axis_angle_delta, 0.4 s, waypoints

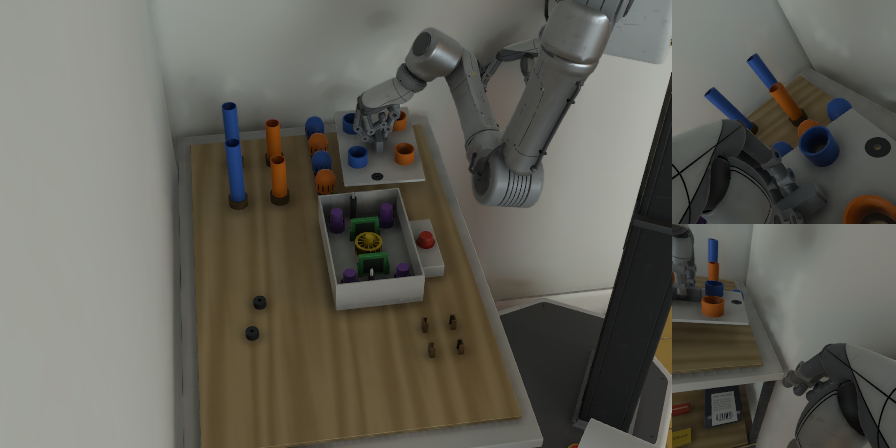R 274 -204 900, 5 33 -94, 99 -11 1, 104, tips 9 -10 133, 25 112 135, 7 113 135, -11 113 131. L 484 51 910, 0 -1 -100, -88 -48 0, 9, tips 16 -36 134, 26 -61 135, 6 -61 135, -11 -45 61. Base. Camera -49 1509 2079, 29 -68 -68, -92 -39 -1

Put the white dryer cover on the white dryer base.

right position: 0.0 0.0 0.0; thumb: 0.0 0.0 0.0; index: 0.0 0.0 0.0; middle: 0.0 0.0 0.0; ring: 0.0 0.0 0.0
left position: -1.9 5.9 6.4; rotation: 0.04 0.00 1.00 0.6; gripper: 0.0; thumb: 0.4 -3.3 -1.5; index: -0.5 1.7 -0.8; middle: 0.0 1.6 -0.9; ring: 0.0 0.0 0.0
base: 0.0 0.0 0.0
